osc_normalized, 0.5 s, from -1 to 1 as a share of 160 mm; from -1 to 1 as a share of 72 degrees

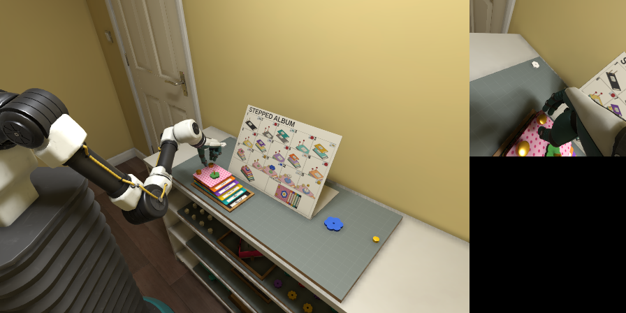R 473 -409 901, 0 0 -100, 90 -44 0, 29, tips 15 25 125, 24 69 125, 7 69 125, -10 40 66, -22 39 60. Base. Camera -468 -675 1558, 82 14 -56, 11 -99 -8

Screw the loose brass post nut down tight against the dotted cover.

[0.011, -0.008, -0.077, -0.001, 0.005, 0.028, 0.39, 0.000, 0.000, 0.000, 0.000, 0.000, 0.000, 0.000, 0.000, 0.000, 0.000, 0.000, 0.000, 0.000, 0.000, 0.000, 0.000, 0.000, 0.000]
